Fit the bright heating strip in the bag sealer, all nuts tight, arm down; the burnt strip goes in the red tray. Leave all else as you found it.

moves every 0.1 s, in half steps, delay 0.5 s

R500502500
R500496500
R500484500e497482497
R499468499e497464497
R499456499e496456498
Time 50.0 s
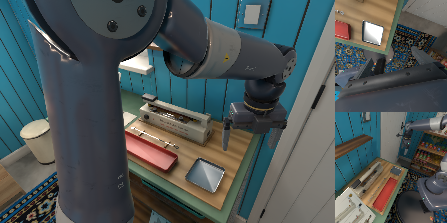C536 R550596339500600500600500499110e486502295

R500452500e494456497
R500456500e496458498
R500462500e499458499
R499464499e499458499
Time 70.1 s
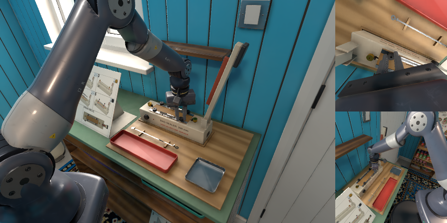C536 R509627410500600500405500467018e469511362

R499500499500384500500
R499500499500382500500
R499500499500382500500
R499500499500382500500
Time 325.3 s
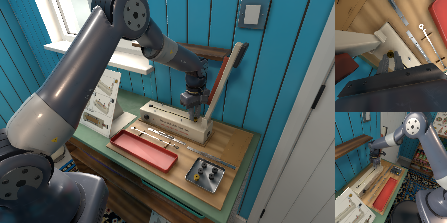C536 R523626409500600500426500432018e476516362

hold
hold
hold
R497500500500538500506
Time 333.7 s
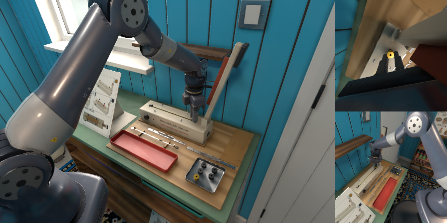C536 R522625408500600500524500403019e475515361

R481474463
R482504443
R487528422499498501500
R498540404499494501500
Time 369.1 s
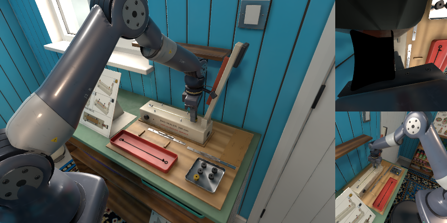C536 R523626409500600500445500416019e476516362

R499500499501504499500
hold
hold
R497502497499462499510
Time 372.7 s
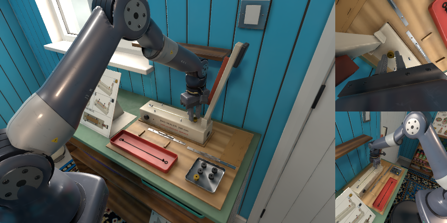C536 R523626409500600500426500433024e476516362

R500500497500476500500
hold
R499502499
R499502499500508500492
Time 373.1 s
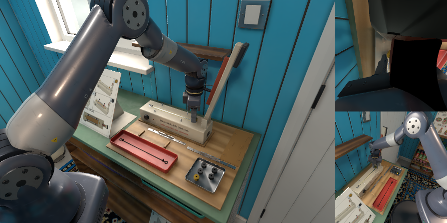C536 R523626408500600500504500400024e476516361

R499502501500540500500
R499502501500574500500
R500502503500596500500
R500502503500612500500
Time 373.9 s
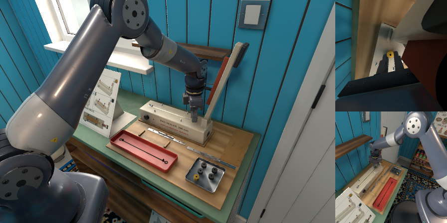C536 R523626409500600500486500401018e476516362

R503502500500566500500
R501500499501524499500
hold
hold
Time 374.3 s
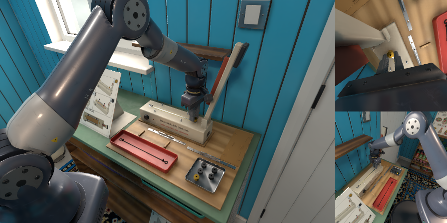C536 R523626410500600500415500448018e476517362

R497502497500460500506
R494502497500420500500
R494500497499400499500
R496500496499390499500
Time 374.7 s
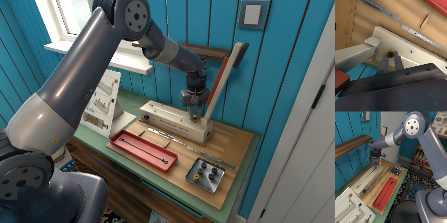C536 R524626410500600500401500487018e476517362

R495500494500384500500
R496500493500384500500
R497502494500384500500
R499502493500390500500
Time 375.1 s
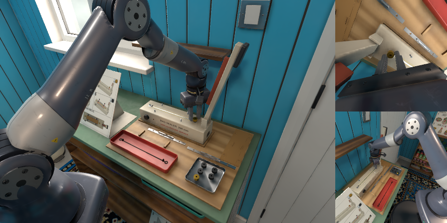C536 R523627409500600500413500450024e476517362

R499502496500434500500
hold
R499502499
R499500499500500500500
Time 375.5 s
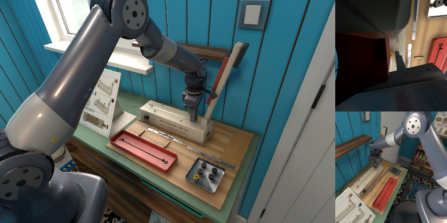C536 R523626409500600500483500401024e476516361

hold
R499500499500506500491
R500502500500538500500
R499502501500574500500
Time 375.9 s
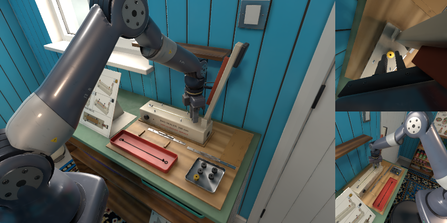C536 R523627408500600500524500403024e476516361

R500502503500600500500
R501502504500612500500
R503502503500614500500
R503502503501614499500
R504502502501616499500
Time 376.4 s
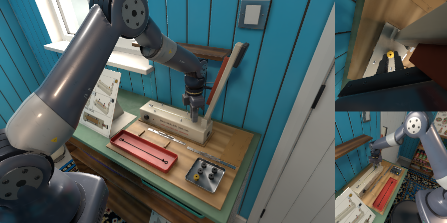C536 R522626408500600500504500400018e475516361

R504502502500608500500
R503502500500568500500
R501502499500524500500
hold
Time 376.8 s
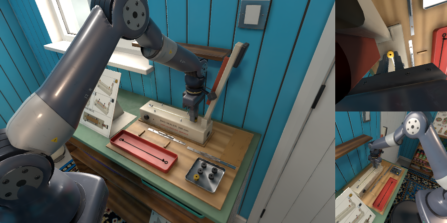C536 R523626409500600500428500431018e476516362

hold
R497502497501460499506
R494502497501420499500
R494500497500398500500
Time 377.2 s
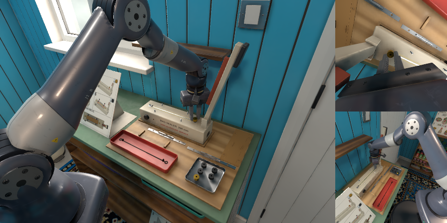C536 R524626410500600500401500486018e476517362

R496500496500390500500
R495500494500386500500
R496500493500384500500
R497502494500384500500
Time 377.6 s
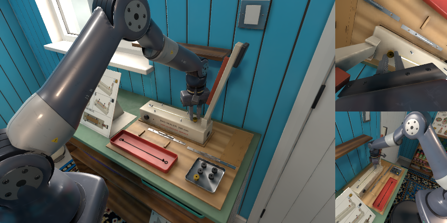C536 R524627410500600500406500467024e476517362

R499502493500392500500
R499500496500432500500
R500500497
hold
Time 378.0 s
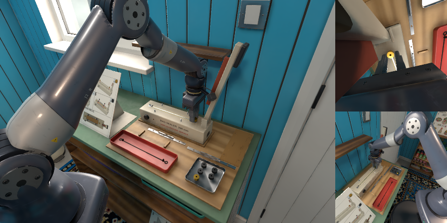C536 R523626409500600500462500407024e476516361

R499502499
R499502499500506500492
R497502500500538500500
R499500501500574500500
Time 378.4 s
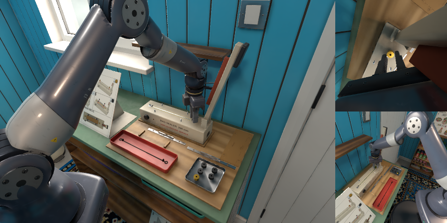C536 R523626408500600500524500403024e476515361

R500500503500598500500
R501500504500612500500
R503500503500614500500
R503500503500616500500
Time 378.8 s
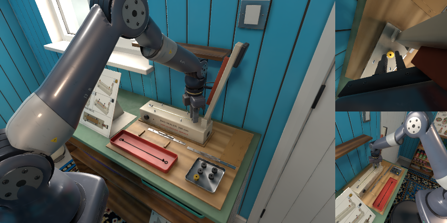C536 R523626408500600500518500402019e476516361

R504500502500616500500
R504500502500608500500
R503500500500568500500
hold
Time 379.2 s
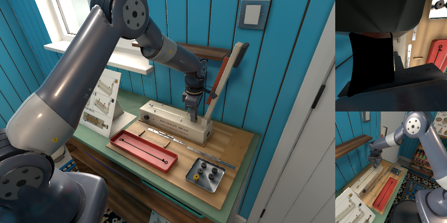C536 R523627409500600500445500416018e476516362

hold
hold
R497500497501462499506
R494500497501422499500
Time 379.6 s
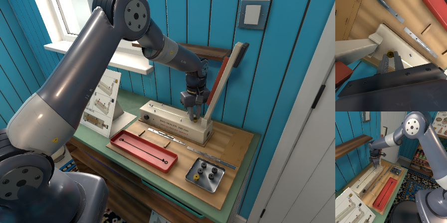C536 R524627410500600500402500482018e476517362

R496500496500398500500
R496502496500388500500
R495502494500386500500
R495500494500384500500
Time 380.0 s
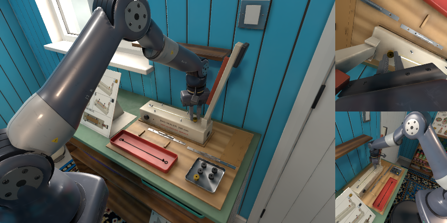C536 R524627410500600500401500483018e476517362

R496500493500382500500
R499502493500394500500
R500502494500432500500
hold
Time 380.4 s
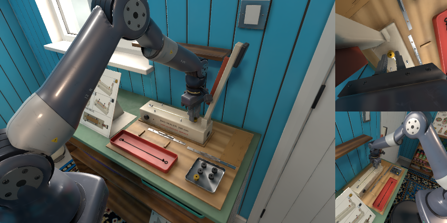C536 R523627409500600500442500418024e476516362

hold
hold
R499502501500538500491
R499502501500578500500
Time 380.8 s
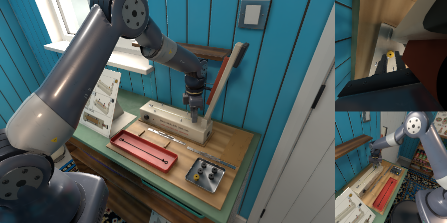C536 R523626408500600500520500402024e476516361

R500502503500600500500
R500502503500612500500
R501502504500614500500
R503500503500616500500
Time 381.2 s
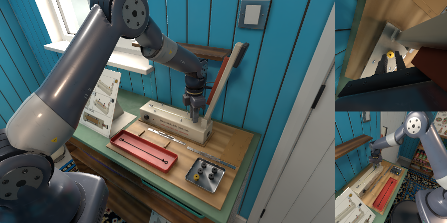C536 R523626408500600500520500402022e476516361

R504500502500616500500
R504500502500610500500
R503500500500568500500
hold
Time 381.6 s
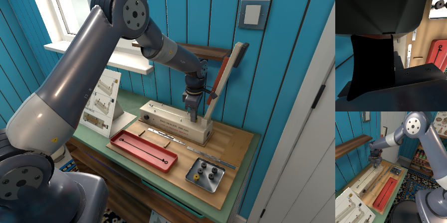C536 R523626409500600500445500416018e476516362

hold
hold
R497500497501462499506
R494500497501422499500
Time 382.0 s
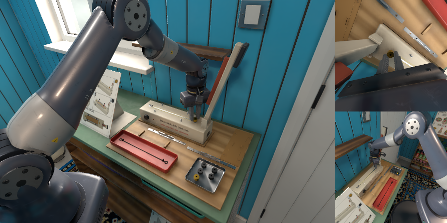C536 R524627410500600500402500482018e476517362

R494500497500398500500
R494502497499388499500
R495502494500386500500
R496500493500386500500
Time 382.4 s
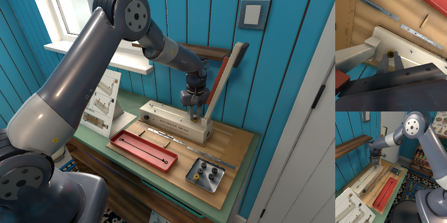C536 R524627410500600500402500483018e476517362

R499502493500384500500
R499502493500392500500
R497502494500434500500
R499500496500478500500
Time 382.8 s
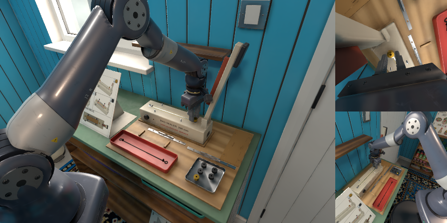C536 R523627409500600500443500418024e476516362

hold
hold
R499502501500538500492
R498502504500578500500
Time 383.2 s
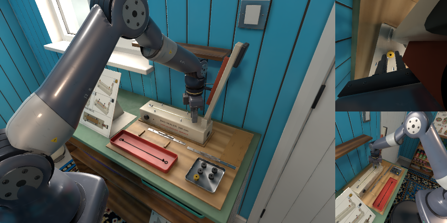C536 R523627408500600500520500402024e476515361

R500502506500600500500
R501500504500610500500
R503500503500616500500
R503500503500618500497
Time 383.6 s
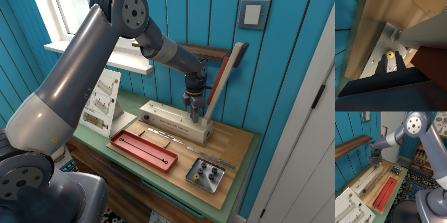C536 R523626408500600500520500402024e476516361

R504500502500616500500
R504500502500608500500
R503500500501568499500
hold
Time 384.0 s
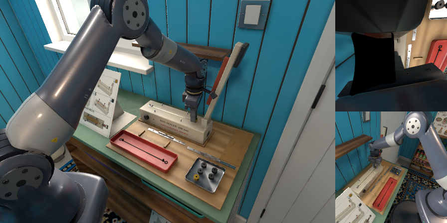C536 R523627409500600500445500416019e476516362

R499500499500502500500
hold
hold
R497500497500462500505
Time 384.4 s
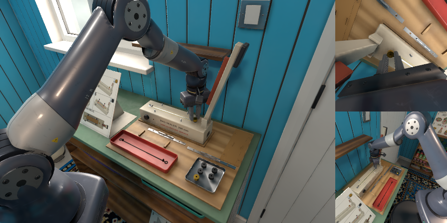C536 R524627410500600500402500482019e476517362

R494500497500422500500
R494502497500400500500
R495502494500390500500
R496502493500384500500
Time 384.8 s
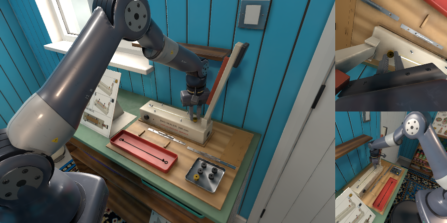C536 R524627410500600500401500486019e476517362

R497500494500382500500
R497500494500384500500
R499502493500392500500
R499502493500434500500
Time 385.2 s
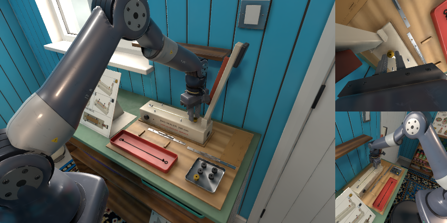C536 R523627409500600500434500425024e476516362

R497502497500478500500
R499500499
hold
R500500500500506500492
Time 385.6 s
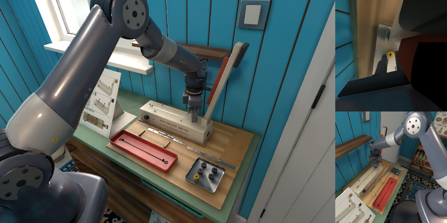C536 R523626408500600500514500401024e476516361

R499502501500538500500
R499502501500574500500
R500502503500598500500
R500502503500612500500
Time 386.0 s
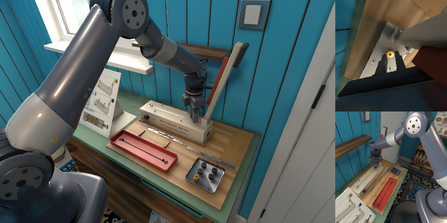C536 R523626408500600500524500403024e476516361

R501502504501616499500
R503502503501616499500
R504502502500616500500
R504502502500608500500
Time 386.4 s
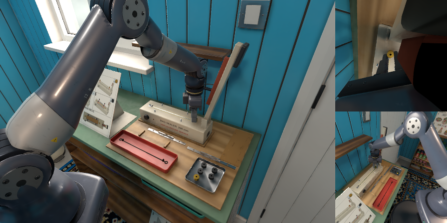C536 R523626409500600500475500403018e476516362

R503502500500568500500
R500502500501522499500
hold
hold
